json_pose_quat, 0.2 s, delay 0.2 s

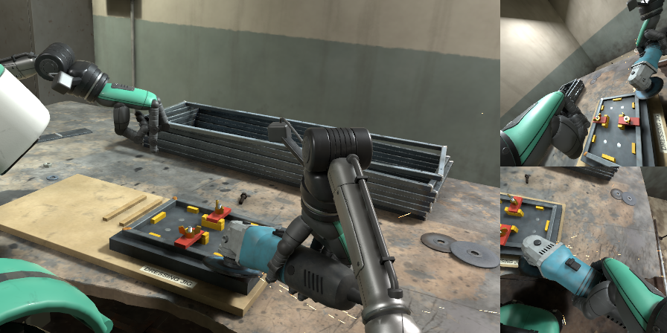R 498 -238 127, -38 32 -86, 88 -17 -45, 25, tips 23 30 122, 18 77 124, 4 64 123, -12 64 120, -28 69 109. L 582 111 215, 24 -24 -94, -69 64 -34, 0, tips 21 -44 80, 18 -45 124, 6 -44 74, -10 -40 66, -23 -38 60. Base. Camera 6 -509 500, 77 53 -35, 59 -80 7
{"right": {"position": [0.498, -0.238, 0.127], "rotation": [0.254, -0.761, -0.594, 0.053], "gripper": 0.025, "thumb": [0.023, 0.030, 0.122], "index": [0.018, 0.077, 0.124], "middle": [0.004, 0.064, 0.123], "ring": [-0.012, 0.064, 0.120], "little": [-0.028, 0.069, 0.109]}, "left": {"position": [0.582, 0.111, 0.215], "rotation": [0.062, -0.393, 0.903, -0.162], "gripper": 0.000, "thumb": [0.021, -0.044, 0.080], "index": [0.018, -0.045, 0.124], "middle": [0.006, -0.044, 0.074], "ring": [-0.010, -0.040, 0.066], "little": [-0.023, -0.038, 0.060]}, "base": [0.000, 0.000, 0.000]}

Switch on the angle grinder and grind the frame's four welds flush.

{"right": {"position": [0.495, -0.242, 0.131], "rotation": [0.253, -0.762, -0.594, 0.054], "gripper": 0.011, "thumb": [0.024, 0.064, 0.106], "index": [0.019, 0.050, 0.118], "middle": [0.004, 0.055, 0.120], "little": [-0.026, 0.067, 0.109]}, "left": {"position": [0.581, 0.112, 0.216], "rotation": [0.063, -0.393, 0.903, -0.163], "index": [0.017, -0.047, 0.124], "ring": [-0.010, -0.040, 0.067]}}
